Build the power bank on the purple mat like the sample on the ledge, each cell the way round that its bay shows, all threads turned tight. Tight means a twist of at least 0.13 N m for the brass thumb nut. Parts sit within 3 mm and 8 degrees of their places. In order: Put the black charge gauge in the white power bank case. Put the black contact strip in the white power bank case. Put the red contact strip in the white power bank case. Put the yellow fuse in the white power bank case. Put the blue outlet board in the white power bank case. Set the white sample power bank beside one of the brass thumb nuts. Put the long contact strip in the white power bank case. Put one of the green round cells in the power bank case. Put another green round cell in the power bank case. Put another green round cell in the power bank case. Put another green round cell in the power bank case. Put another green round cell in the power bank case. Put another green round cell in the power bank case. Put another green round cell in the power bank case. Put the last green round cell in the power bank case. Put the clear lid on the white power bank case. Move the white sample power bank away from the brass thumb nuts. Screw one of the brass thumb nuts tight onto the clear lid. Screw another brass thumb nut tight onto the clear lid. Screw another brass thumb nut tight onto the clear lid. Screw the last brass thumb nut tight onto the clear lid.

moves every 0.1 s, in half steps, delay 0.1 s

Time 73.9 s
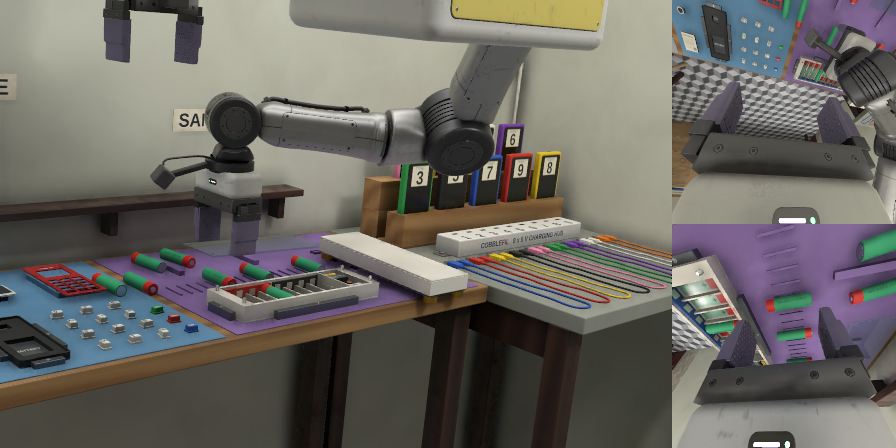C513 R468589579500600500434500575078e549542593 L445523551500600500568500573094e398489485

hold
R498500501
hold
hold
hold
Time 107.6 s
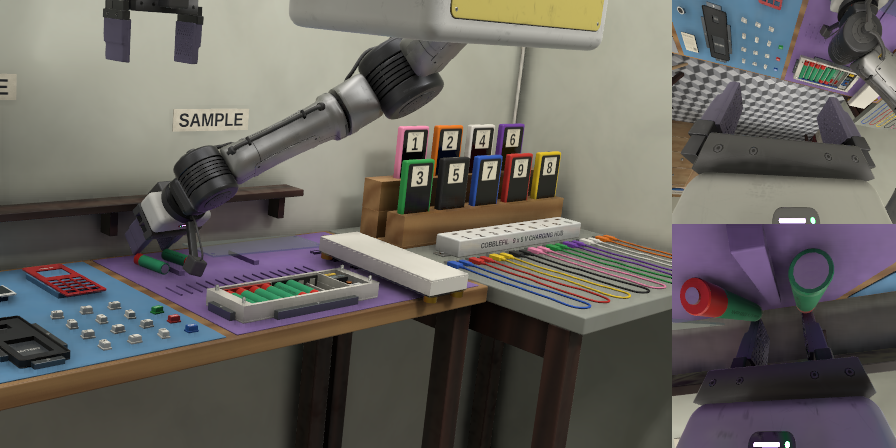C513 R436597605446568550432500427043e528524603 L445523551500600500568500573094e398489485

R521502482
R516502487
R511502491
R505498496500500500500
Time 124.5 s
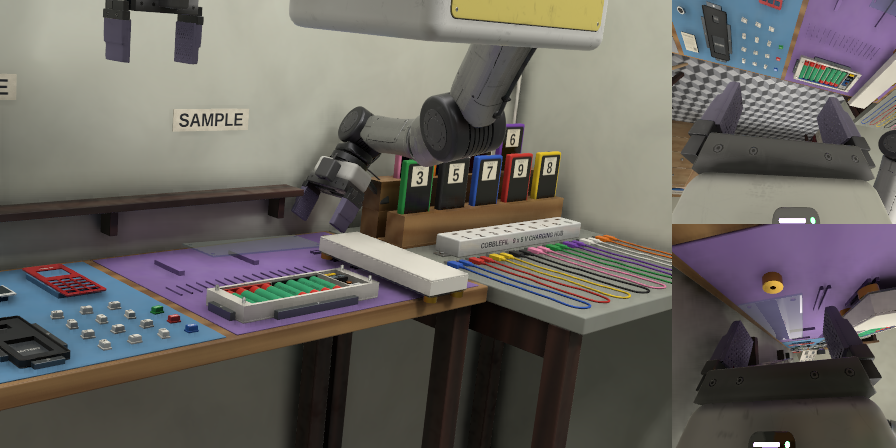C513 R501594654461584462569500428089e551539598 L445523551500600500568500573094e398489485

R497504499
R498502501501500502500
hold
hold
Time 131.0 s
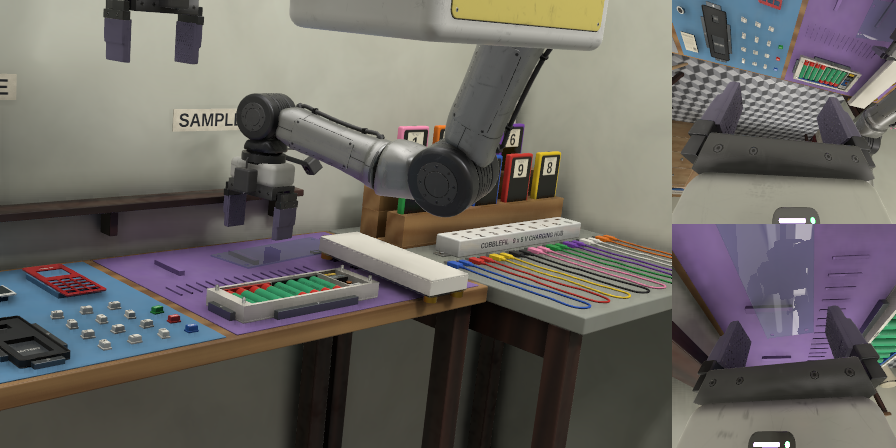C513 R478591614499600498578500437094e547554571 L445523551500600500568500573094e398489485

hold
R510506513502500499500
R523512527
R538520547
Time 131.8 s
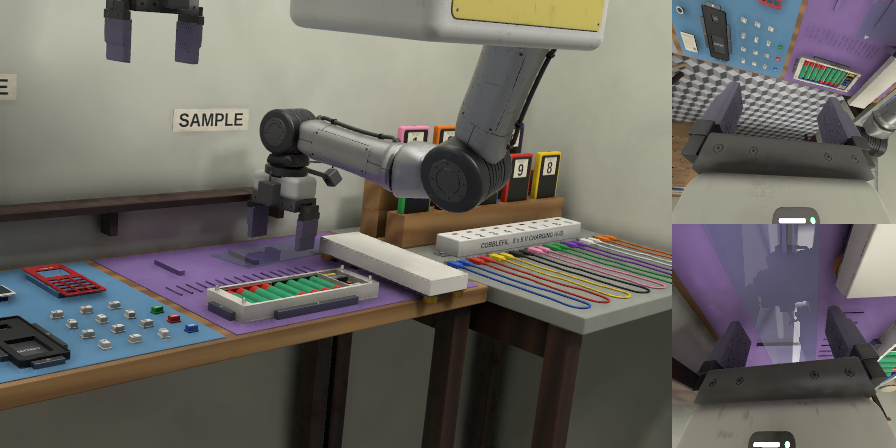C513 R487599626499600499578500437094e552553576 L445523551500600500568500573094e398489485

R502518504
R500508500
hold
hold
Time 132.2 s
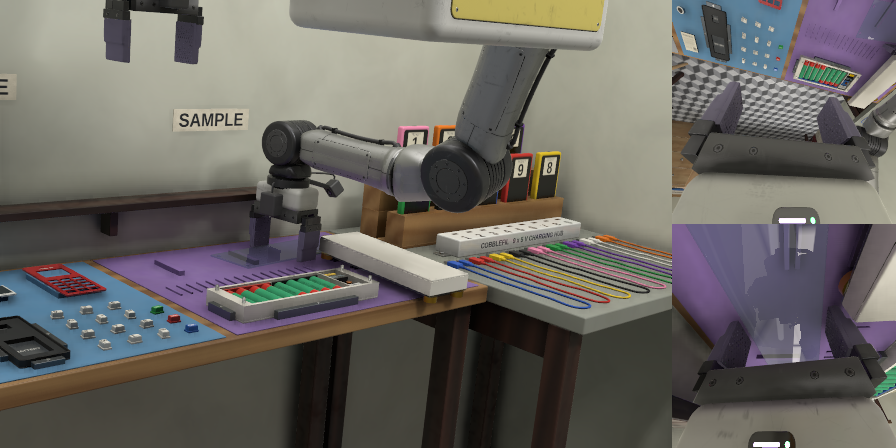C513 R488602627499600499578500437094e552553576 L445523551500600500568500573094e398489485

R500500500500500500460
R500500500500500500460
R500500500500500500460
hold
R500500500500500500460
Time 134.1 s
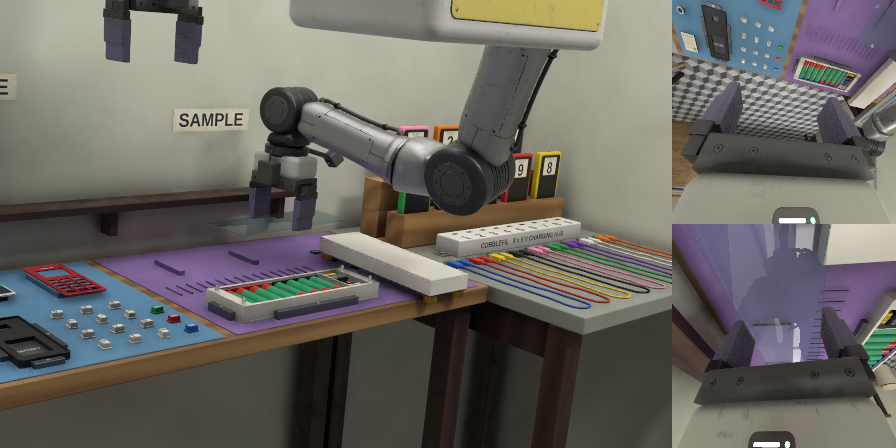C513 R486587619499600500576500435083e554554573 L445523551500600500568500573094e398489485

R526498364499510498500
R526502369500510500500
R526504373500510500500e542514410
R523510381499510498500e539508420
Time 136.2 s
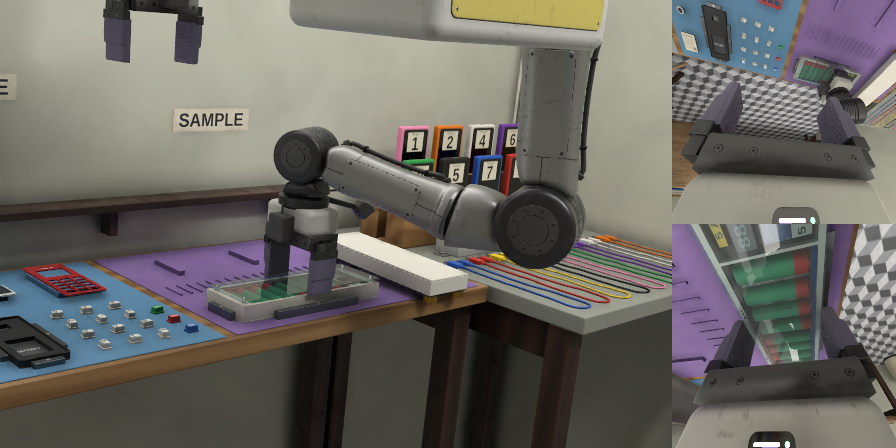C513 R496597567500600500567500426083e571561536 L445523551500600500568500573094e398489485

R500500500500500500511
hold
hold
hold
R500498500
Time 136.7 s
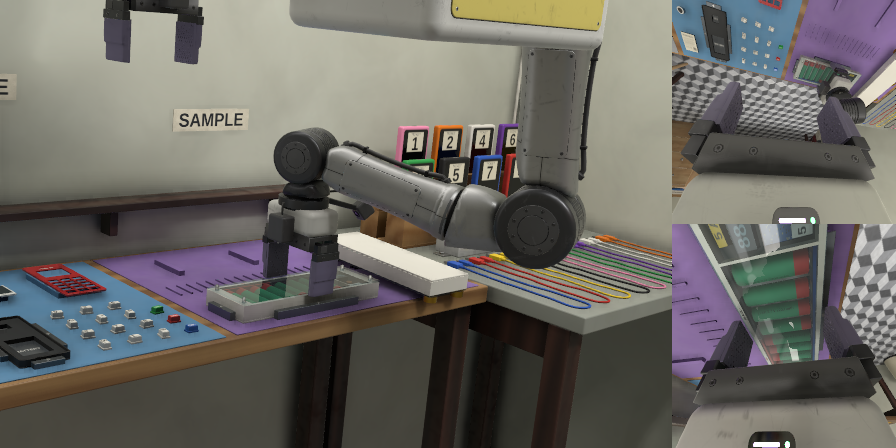C513 R496597567500600500567500426094e571561536 L445523551500600500568500573094e398489485

R500486500
R501472502500498500500
R516458521500478500500
R538450547502452499500e541494574
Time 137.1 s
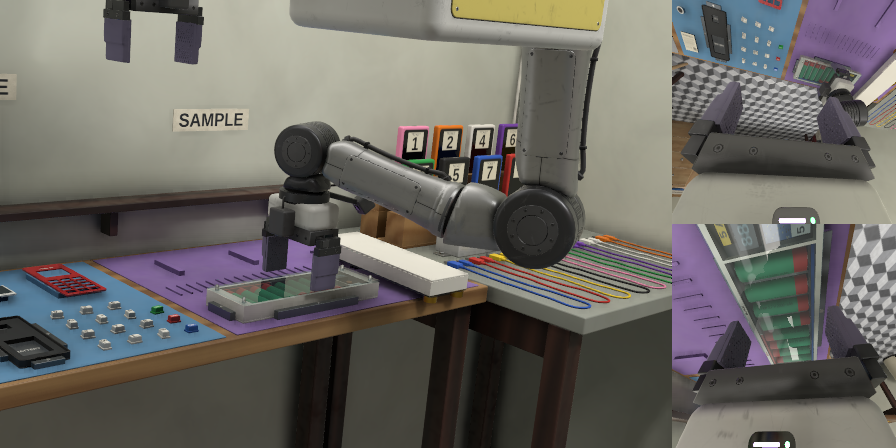C513 R496594568500600500568500426094e570561536 L445523550500600500568500573094e398489485

R561462572502426499500e568482608
R576482585501408497500e590466622
R580496590501400497500e599448623
R580500590502398499500e599432618
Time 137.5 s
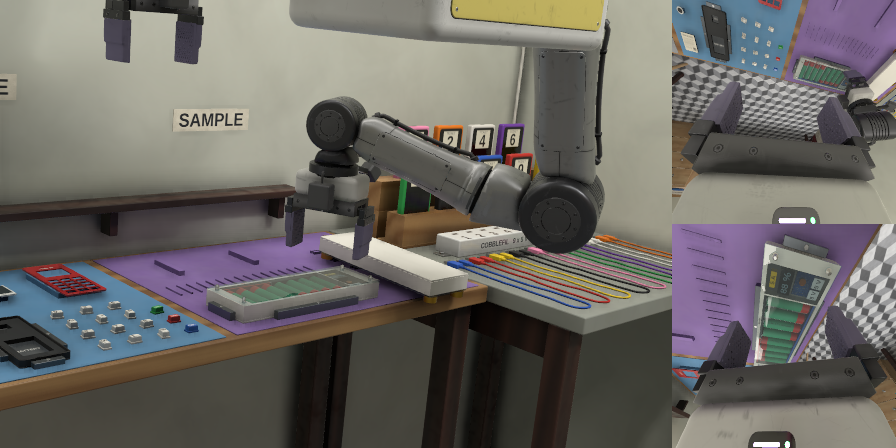C513 R508587581500600502595500468094e584557556 L445523551500600500568500573094e398489485

R574500586502406499500
R568500577502416499500
R556500563500428500500
R544500551500442500500
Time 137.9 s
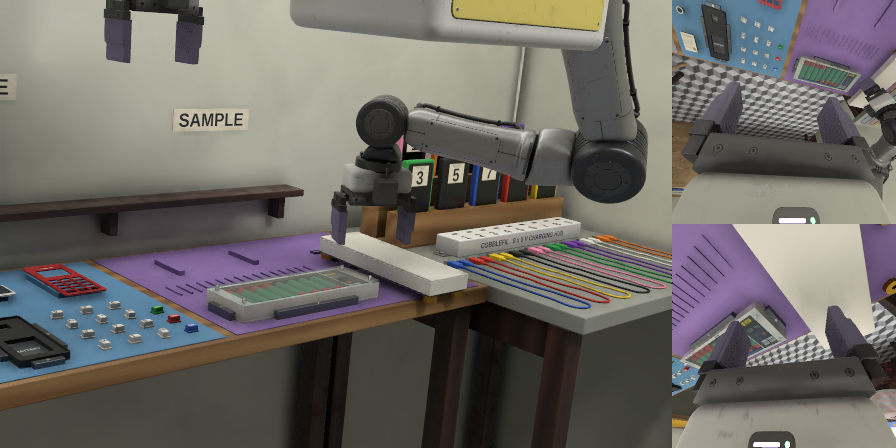C513 R524587599499600503593499537094e603542579 L445523551500600500568500573094e398489485

R530500535500460500500
R518500523502476499500
R509500511503486501500
R504500505500494500500
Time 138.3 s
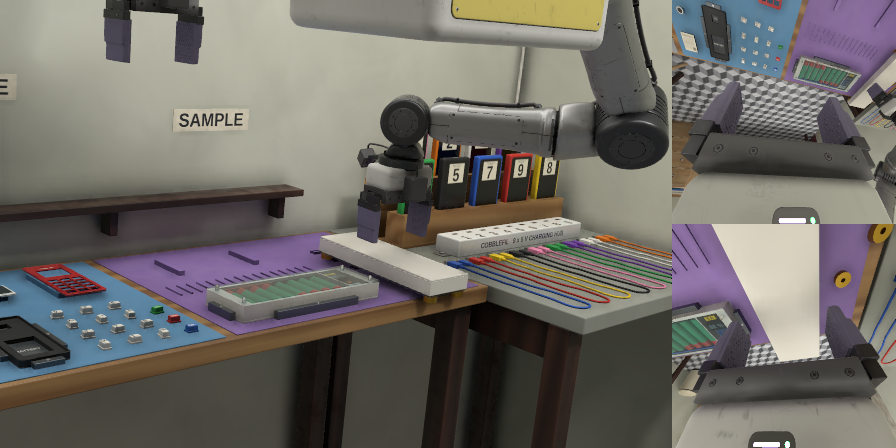C513 R531587608499600503576499565094e611532587 L445523551500600500568500573094e398489485

hold
hold
hold
R498514501
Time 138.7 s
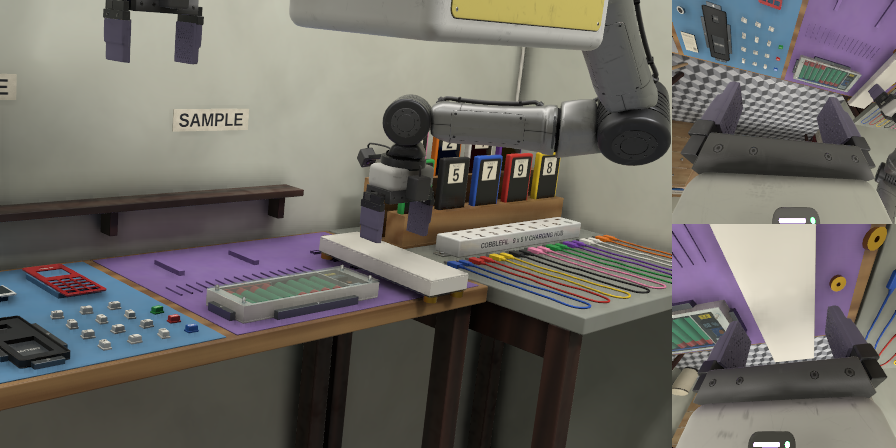C513 R532587608498600503574499567094e611531587 L445523551500600500568500573094e398489485

R496532502499500503500
R496544502
R496548502
R497536503
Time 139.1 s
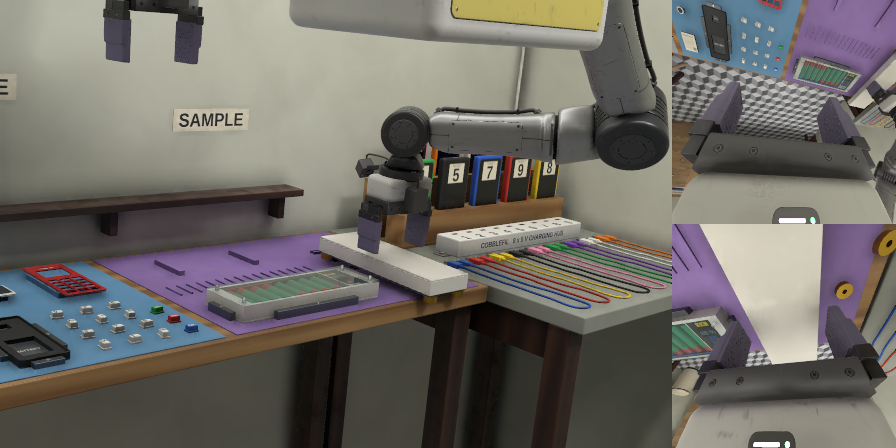C513 R531592608497600502574500567094e610533586 L445523551500600500568500573094e398489485

R498520501
hold
hold
R500500500500500500460
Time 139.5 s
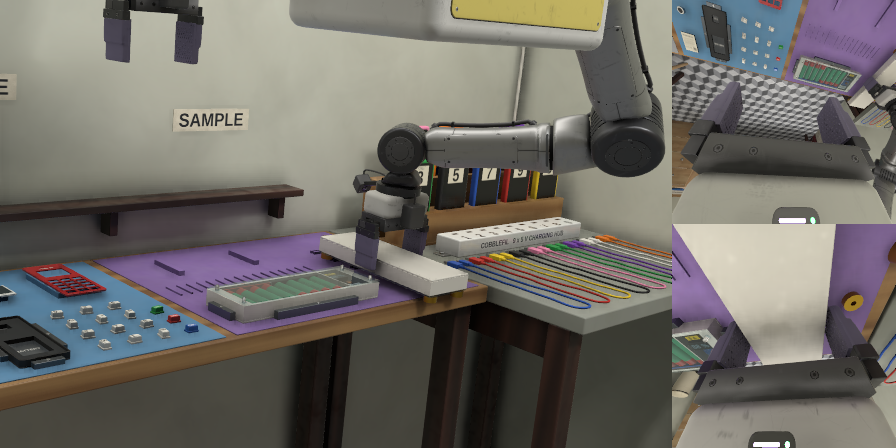C513 R531598609497600503574500567094e609535584 L445523551500600500568500573094e398489485

R500500500500500500460
R500500500500500500460
hold
R500500500500500500460
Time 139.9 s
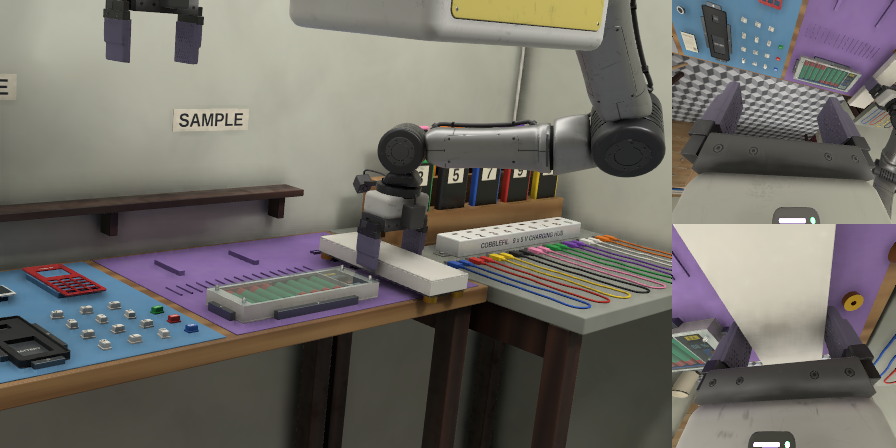C513 R531598609497600503574500567084e609535584 L445523551500600500568500573094e398489485

R500500500498500501490
R500500500498500501490
R500500500500500500490
hold
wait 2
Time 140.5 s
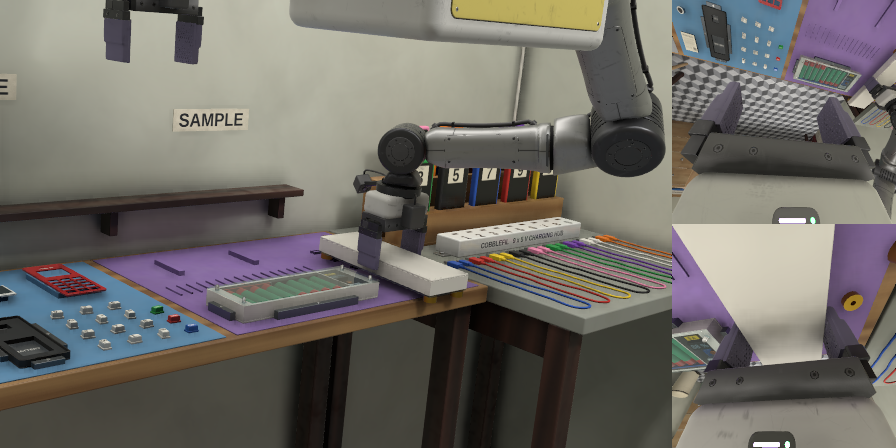C513 R531598609497600503574500567084e609535584 L445523551500600500568500573094e398489485

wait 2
R498494501
R498484501
R498464501
R493448503500504500500
R472440501500520500500
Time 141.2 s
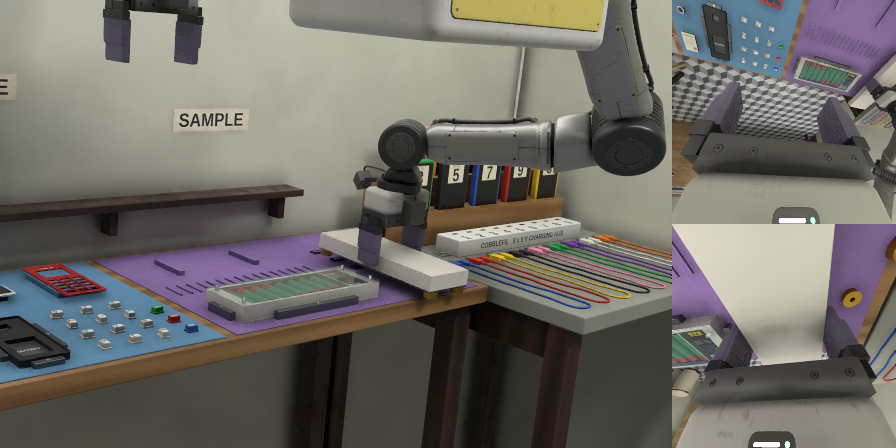C513 R531596608497600502574500567084e609534585 L445523550500600500568500573094e398489485

R450444500500536500500
R429464496498548501500
R420484496498554501500
R416492497500558500500
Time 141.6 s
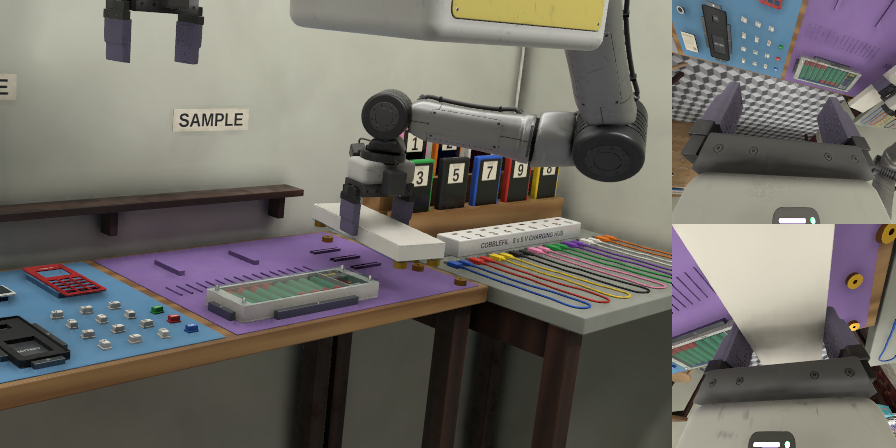C513 R521585608498600502588501547084e601539585 L445523550500600500568500573094e398489485

R416494497500558500500
R416496497498558501500
R418496496498556501500
R418494496497556499500
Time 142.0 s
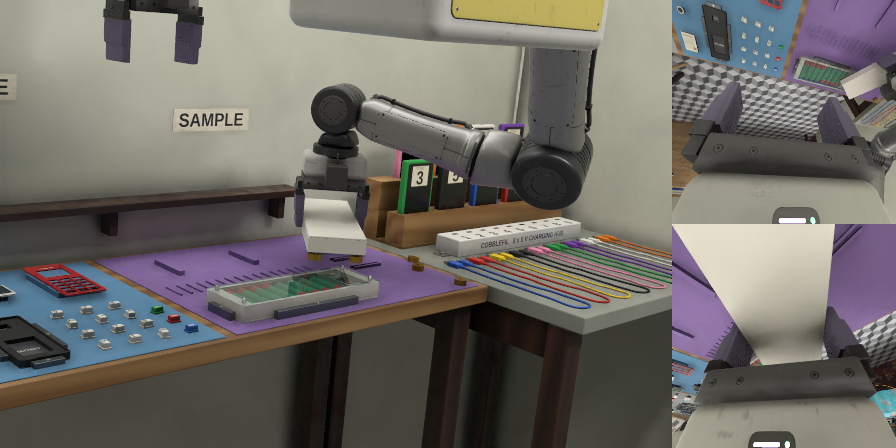C513 R503585608499600502600501505084e580550580 L445523550500600500568500573094e398489485

R416494497498558501500
R416494497498558501500
R418498496500556500500
R420506496500554500500
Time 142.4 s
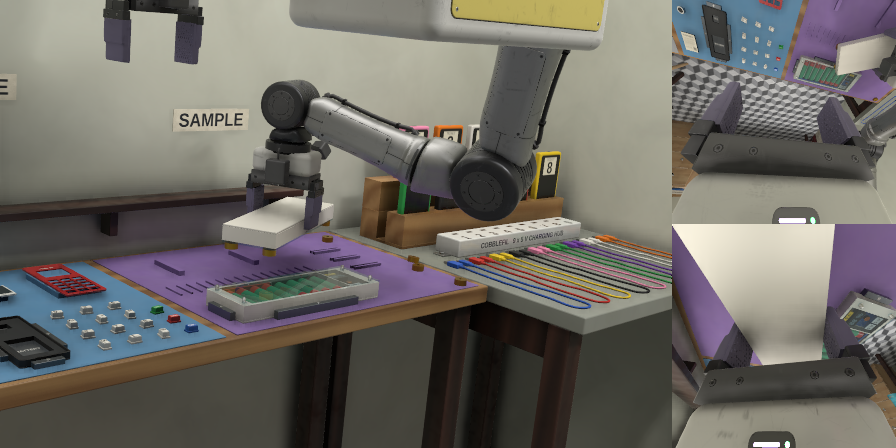C513 R486585607500600500592500461084e559554574 L445523550500600500568500573094e398489485

R429518496499548503500
R456532499499530503500
R483540501500512500500
R501534502
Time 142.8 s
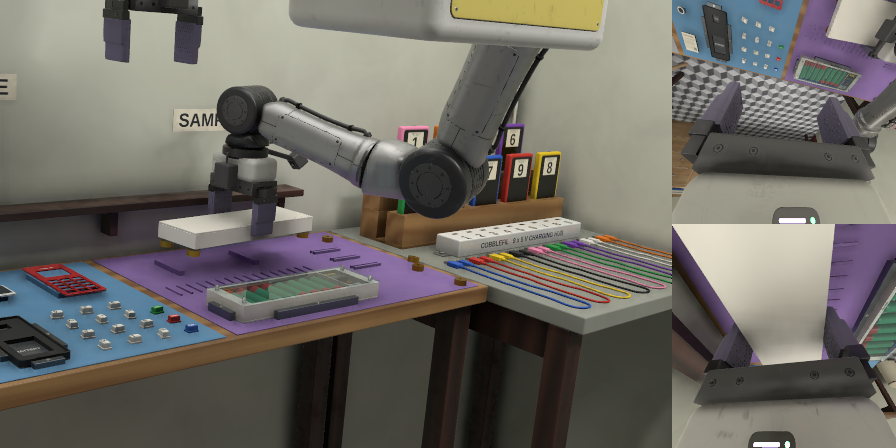C513 R472588606500600500575500434084e543554568 L445523550500600500568500573094e398489485

R503522501
R501512502
R499508503
R498502501
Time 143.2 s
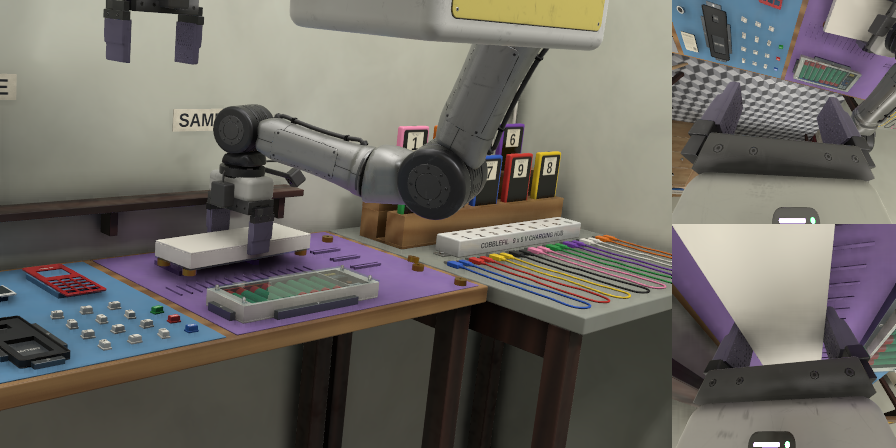C513 R471596606501600500573500432084e543554567 L445523550500600500568500573094e398489485

hold
hold
R500498500
R501502502500500500510
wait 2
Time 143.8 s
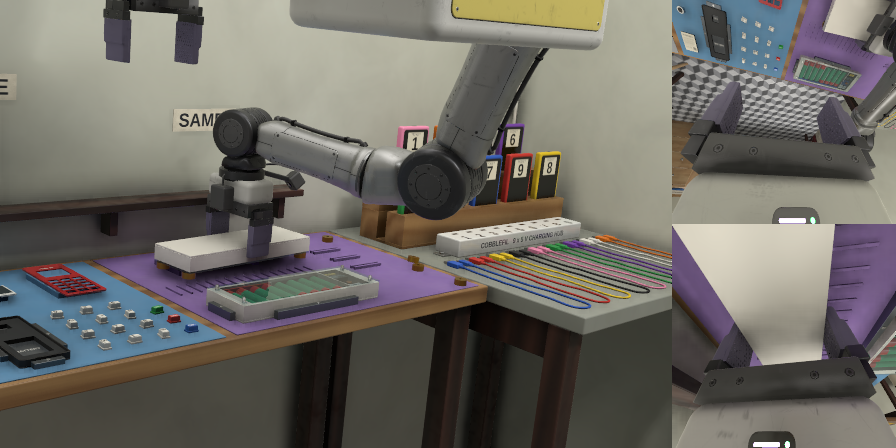C513 R471597606500600500573500432084e543554567 L445523550500600500568500573094e398489485

hold
R500502500
hold
R499498498
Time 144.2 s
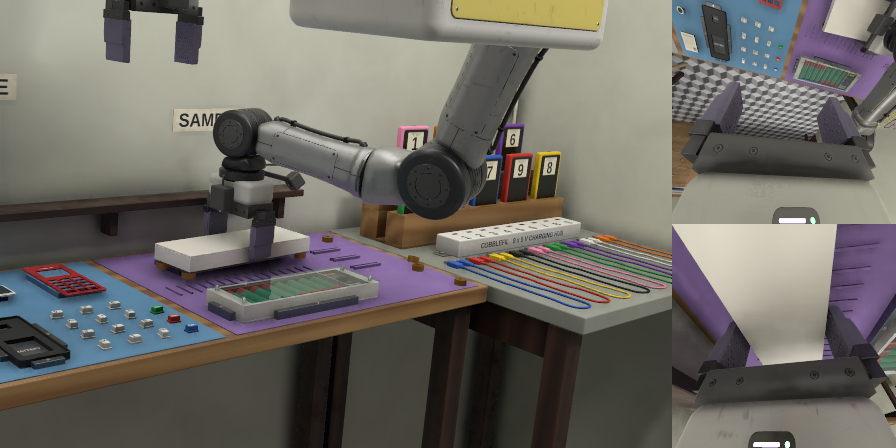C513 R471597606500600500573500432094e542554567 L445523551500600500568500573094e398489485

R500482500e505498507
R501464502500496500500e506496513
R507440512500480500500
R517428523500458500460
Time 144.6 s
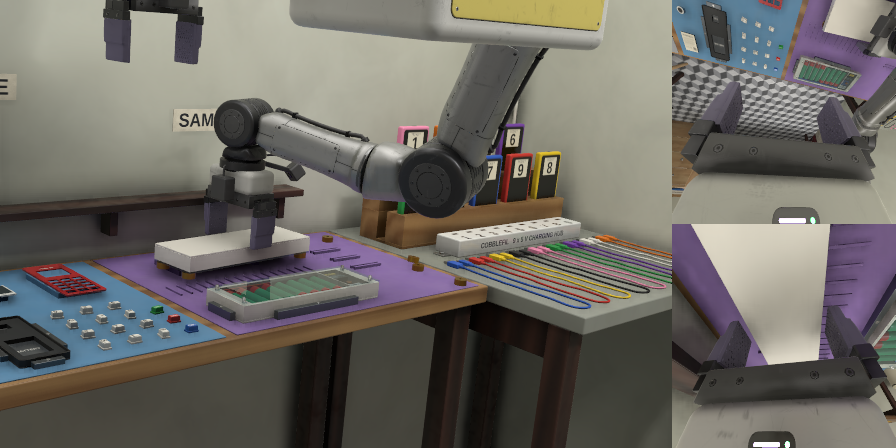C513 R471591606500600500575500434094e543554569 L445523550500600500568500573094e398489485

R525444537500428500460
R531472547500408500460
R536490552498398501500
R535498555498396501500
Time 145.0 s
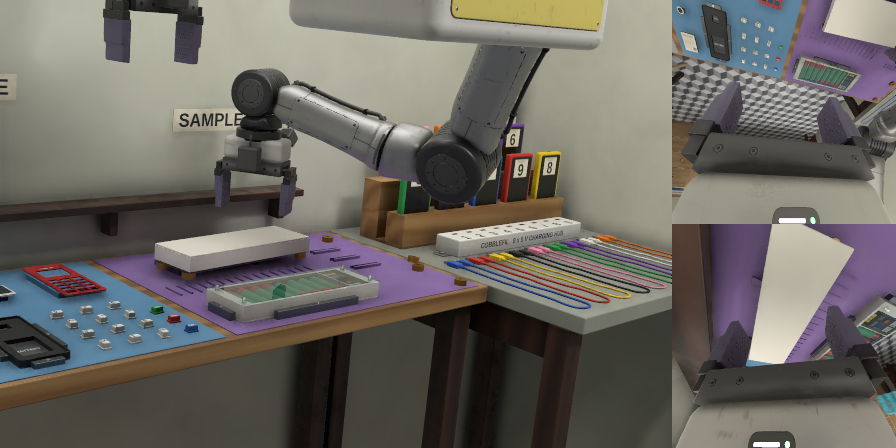C513 R476582613500600501597500475094e549550580 L445523551500600500568500573094e398489485

R535500557500396500460
R539500559500396500460
R549502573500396500463
R557500586500404500500
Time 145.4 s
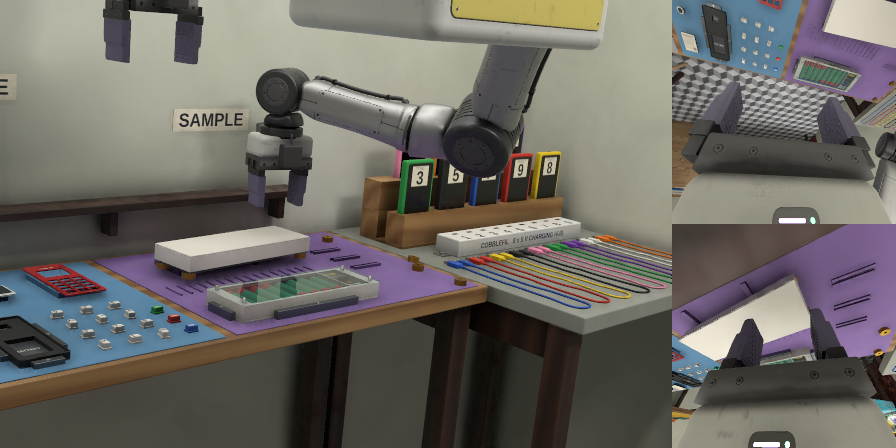C513 R485582627500600500581500559055e559542595 L445523550500600500568500573094e398489485

R565500600500430500500
R568502606500460500500
R564512597500480500500
R555524581
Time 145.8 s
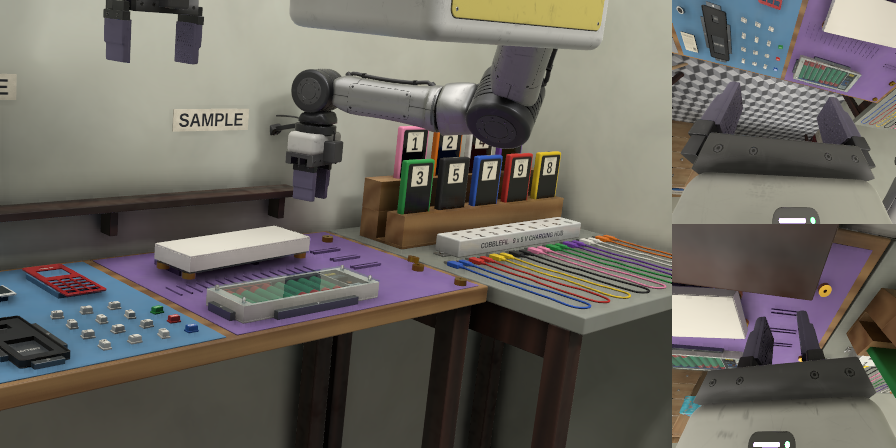C513 R499582649500600500547500588032e568532606 L445523551500600500568500573094e398489485

R536538554
R521544533
R508534514
R502520504
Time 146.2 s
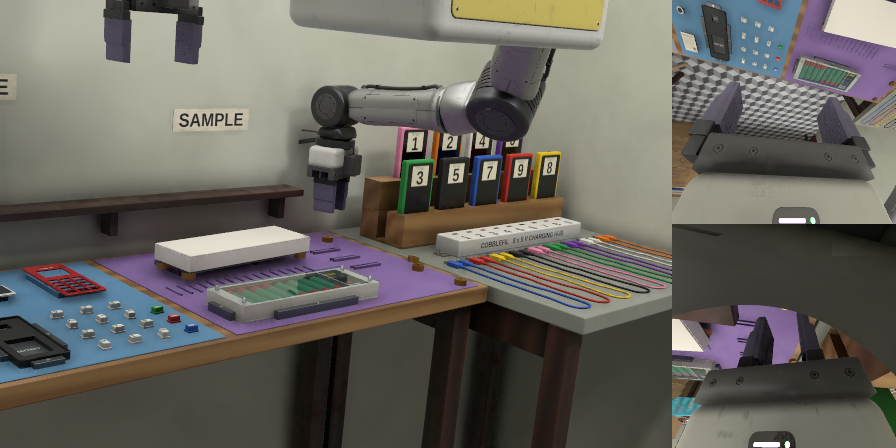C513 R506589659500600499546501589032e568529608 L445523551500600500568500573094e398489485

R500510500
R500506500
hold
hold
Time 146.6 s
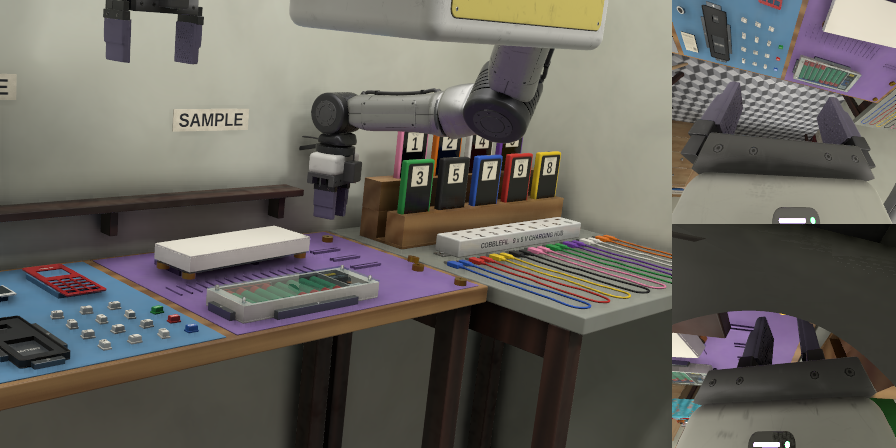C513 R506592660500600500546500589032e567530608 L445523551500600500568500573094e398489485

hold
R499514498
R499530498
R499544498
R500546500
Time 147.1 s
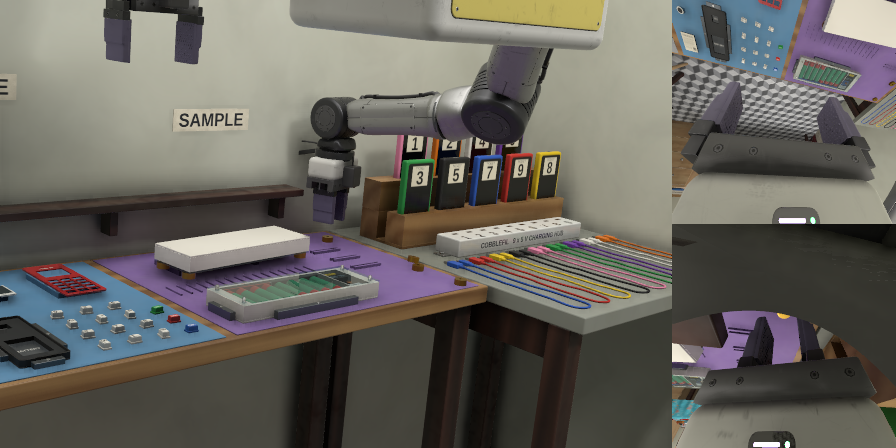C513 R506595660500600500546500589032e566531607 L445523551500600500568500573094e398489485

R500536500
R500520500502502499468
R500508500
R502502499500500500500
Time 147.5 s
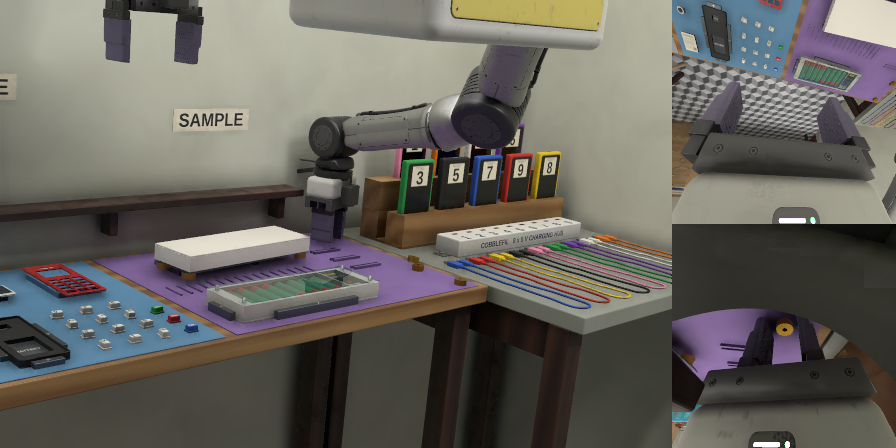C513 R506603660500600500547500588032e563532606 L445523550500600500568500573094e398489485

hold
hold
hold
R500498500
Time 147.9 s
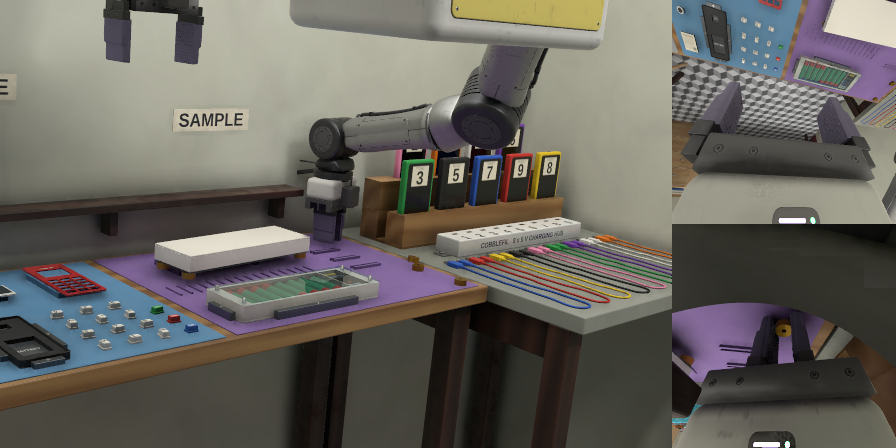C513 R506603659500600500547500588019e563533605 L445523551500600500568500573094e398489485

R500486500
R499470498
R500446485500502500500
R503428466500506500500
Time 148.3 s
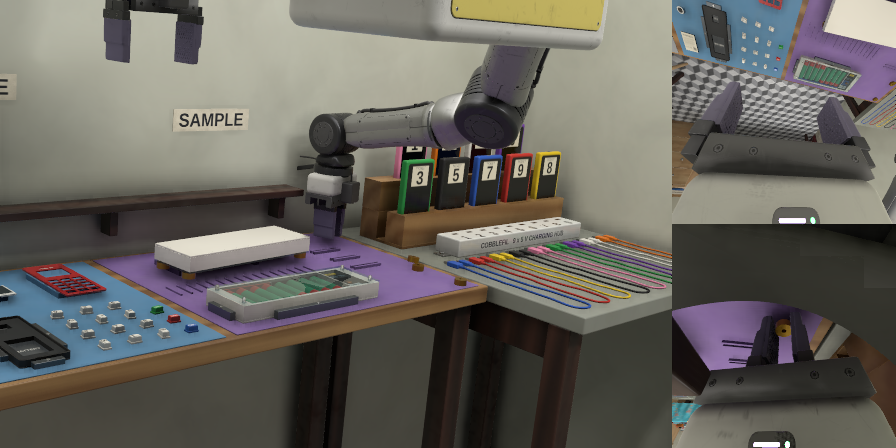C513 R506600659500600500547500588018e564532606 L445523550500600500568500573094e398489485

R507432431500510500500e568496497
R510450402498514501500e572506484
R512472382498516501500
R511490373498518501500
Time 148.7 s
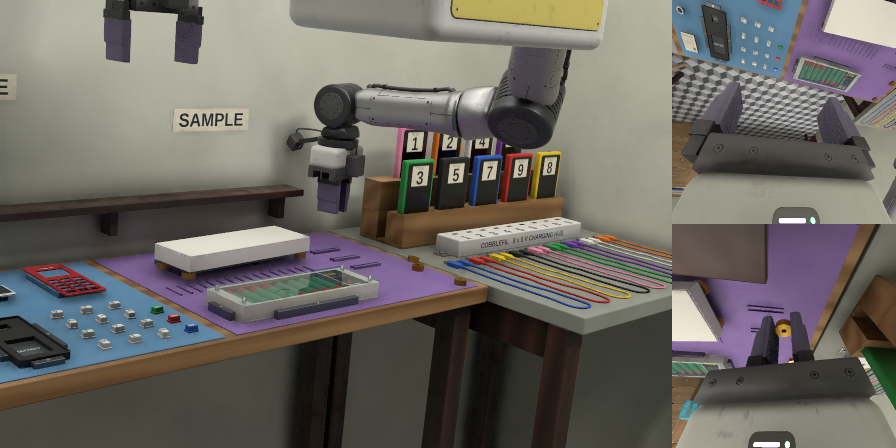C513 R507587649500600501552499586018e578532605 L445523551500600500568500573094e398489485

R511500373497520499500
R509502374497520499500
R509504379500518500500
R510508382500518500500
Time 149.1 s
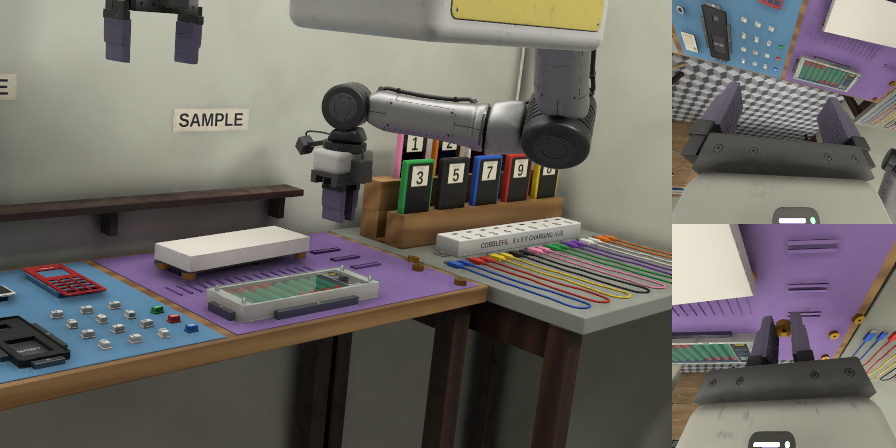C513 R510585619500600500564500577018e588537596 L445523551500600500568500573094e398489485

R508516398498516501500
R507524416498512501500
R505532441500508500500
R503534466
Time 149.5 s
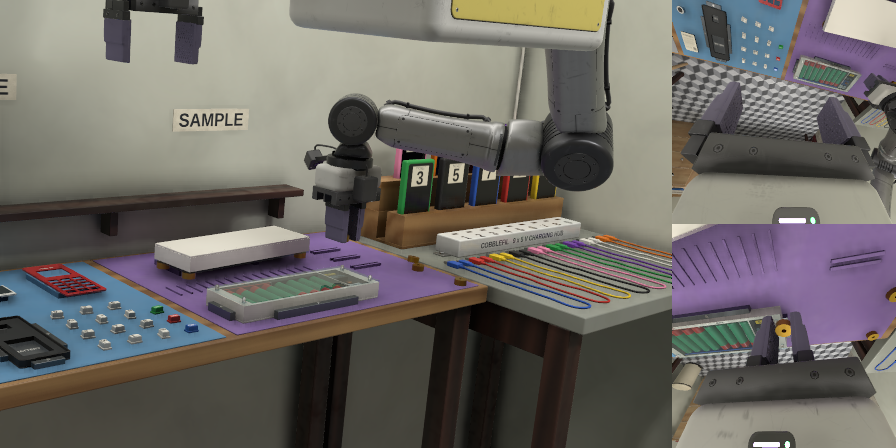C513 R511588597499600500572500569018e593543586 L445523550500600500568500573094e398489485

R500524485499502498500
R500514496
R500506500
R500504500
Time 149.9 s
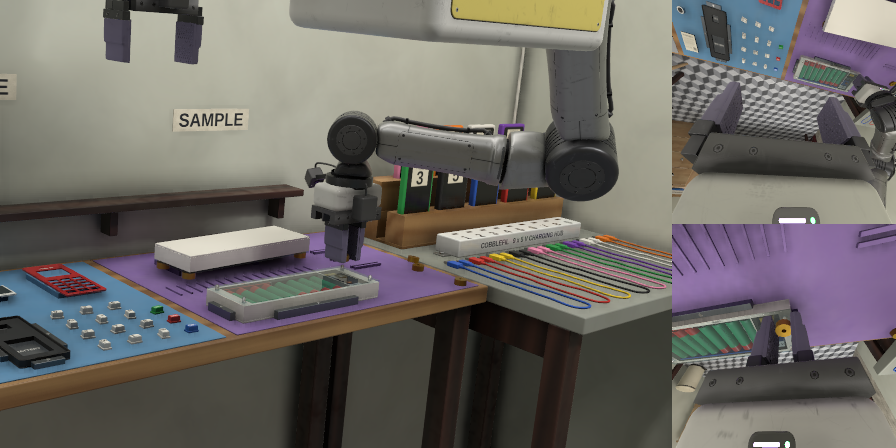C513 R512593592500600500574500567018e593545582 L445523550500600500568500573094e398489485

R500502500
hold
hold
R501502502
R501506502501500502500
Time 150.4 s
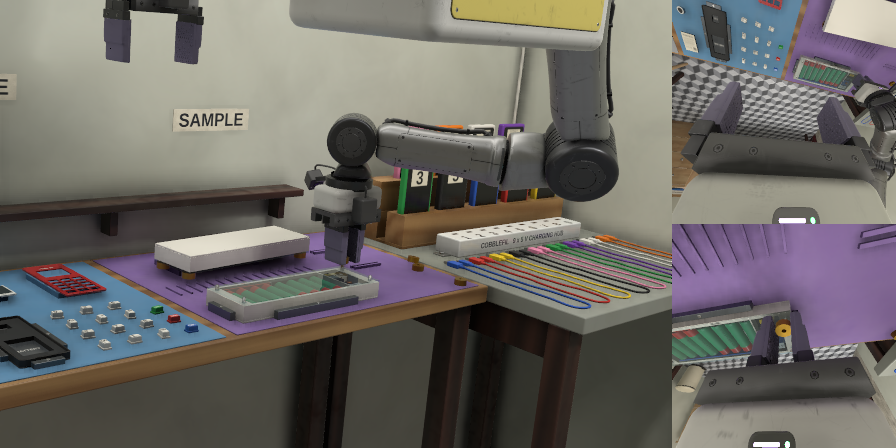C513 R512594592500600500574500567018e593545582 L445523551500600500568500573094e398489485

R502508499
R502508499
hold
hold
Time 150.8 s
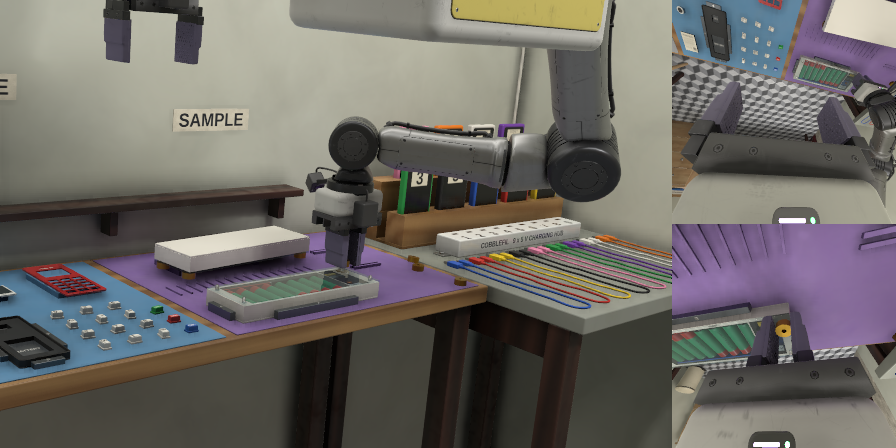C513 R512595592500600500574500567018e593545581 L445523551500600500568500573094e398489485

hold
R500502500500500500510
R500502500500500500504
R494502511
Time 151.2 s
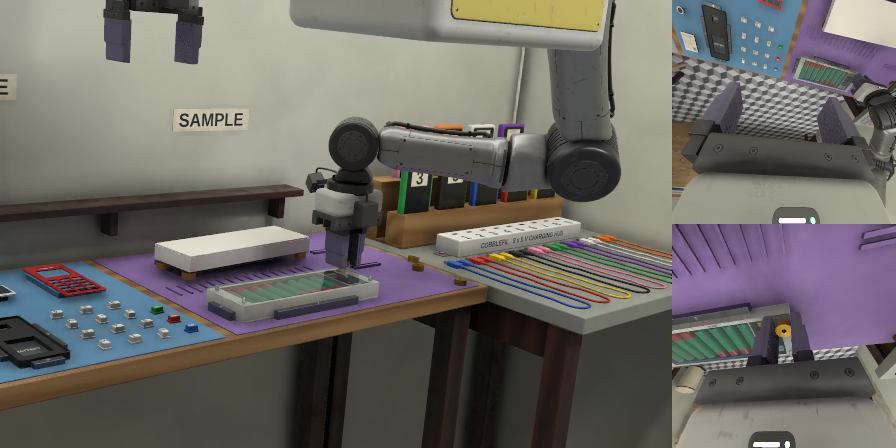C513 R512595592500600500574500567018e593545581 L445523551500600500568500573094e398489485

R483504531
R475502533
R475500507
R499500472
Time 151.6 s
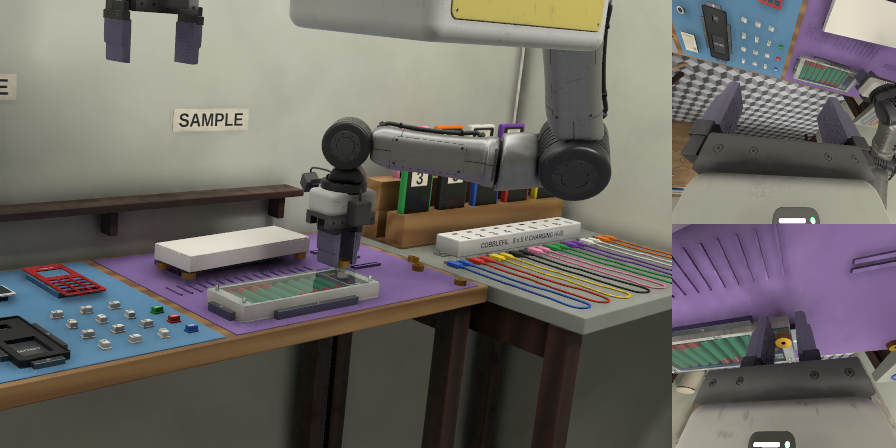C513 R509596597499600500574500567023e590546583 L445523551500600500568500573094e398489485

R539502439
R557502436
R544502466
R503502518
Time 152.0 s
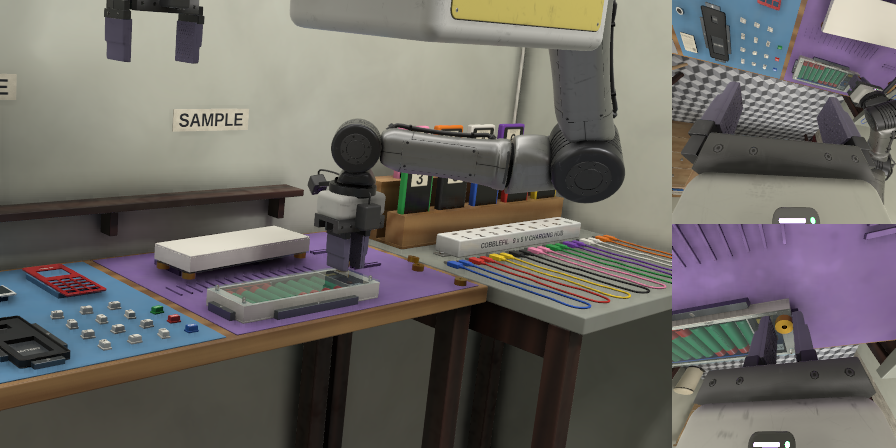C513 R515596589500600501574500567022e596545580 L446523551500600500568500573094e398489485

R460498563
R444498561500502500500
R458496529
R495498478
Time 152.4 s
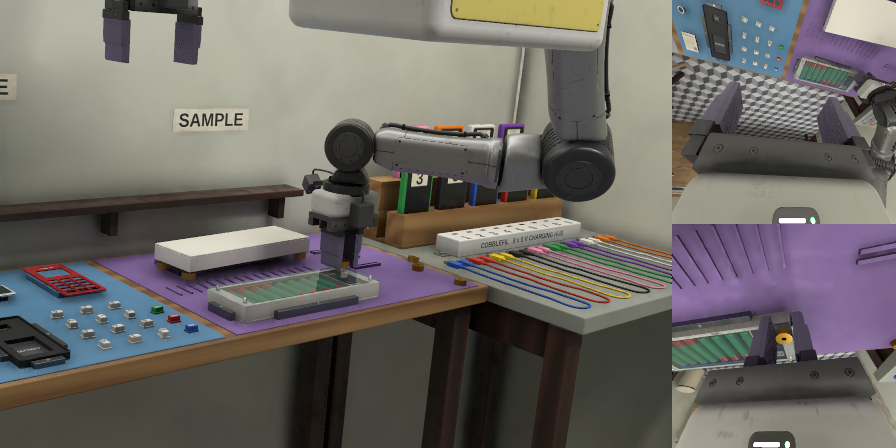C513 R509596596499600500574501567023e590546583 L445523550500600500568500573094e398489485

R540502437
R557504436
R543504468
R504502520
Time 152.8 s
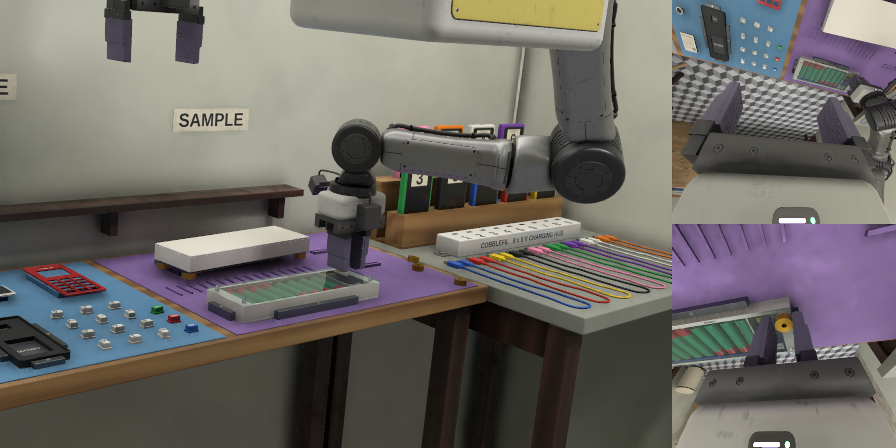C513 R515596589500600501574500567023e596545579 L446523551500600500568500573094e398489485

R460498563
R442496562
R456496530
R496500476
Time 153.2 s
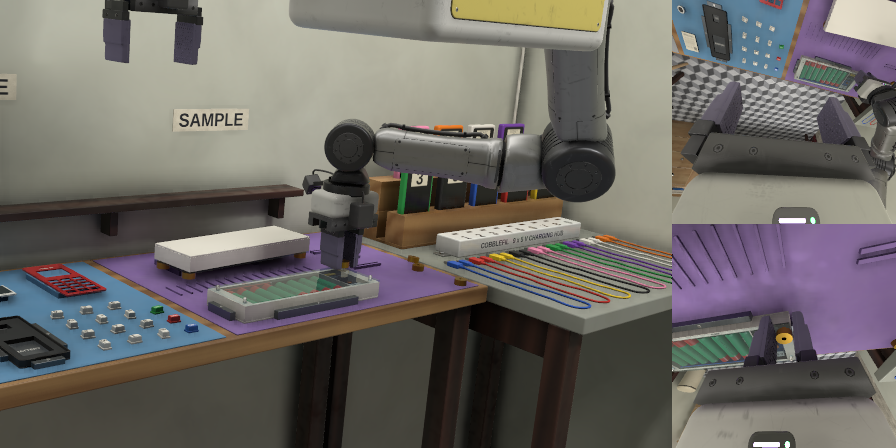C513 R509596596499600500574500567022e590546583 L445523550500600500568500573094e398489485

R541502434
R557502436
R541502469
R502502521
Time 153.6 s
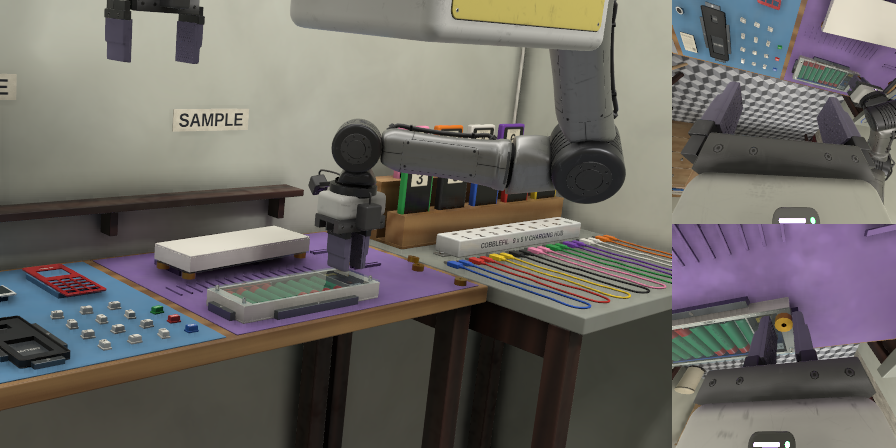C513 R513596590500600501574499567023e596545579 L445523551500600500568500573094e398489485

R461498565
R444498561
R458496529
R497498477
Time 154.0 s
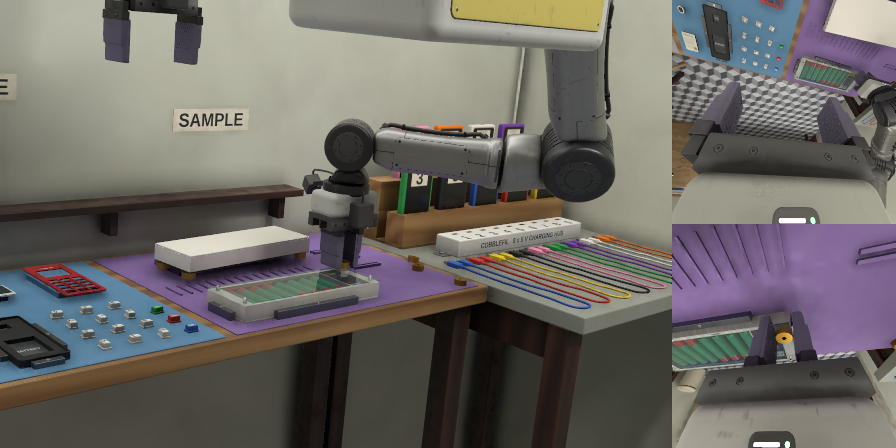C513 R509596596499600500574501567022e590546583 L445523550500600500568500573094e398489485

R540502437
R555504437
R543504468
R504502520
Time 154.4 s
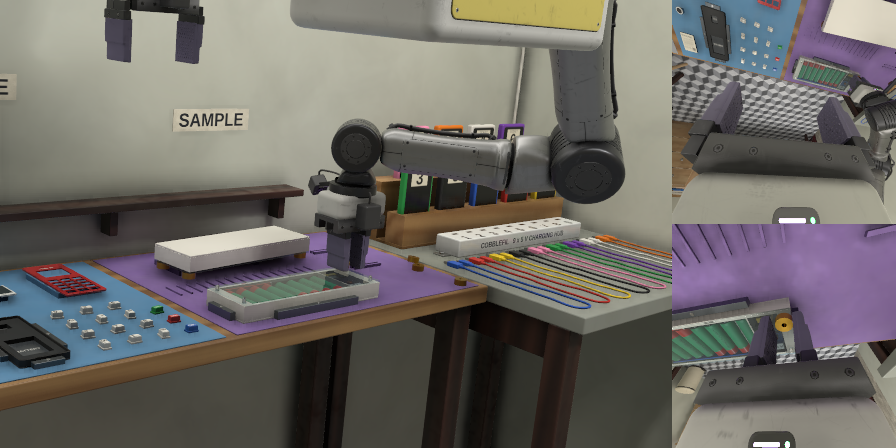C513 R515596589500600500574500567022e596546579 L446523551500600500568500573094e398489485

R462498562
R444496561
R456496530
R493498479
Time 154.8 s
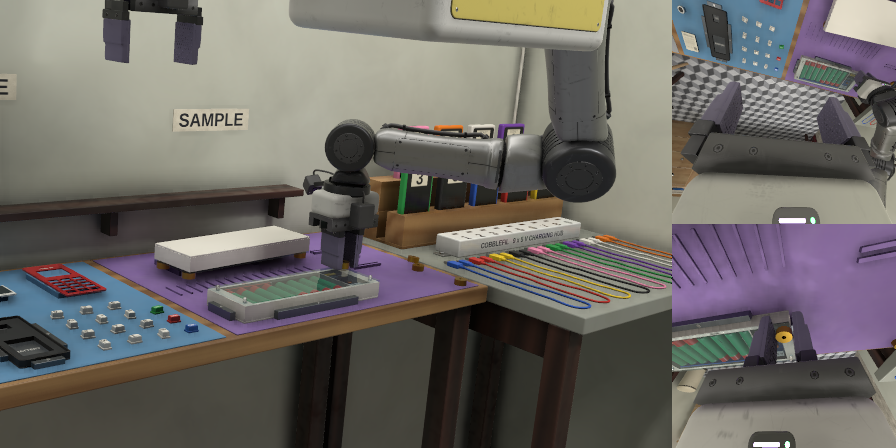C513 R511596594499600500574501567022e590546583 L445523550500600500568500573094e398489485

R540502437
R557502436
R543502468
R502502521
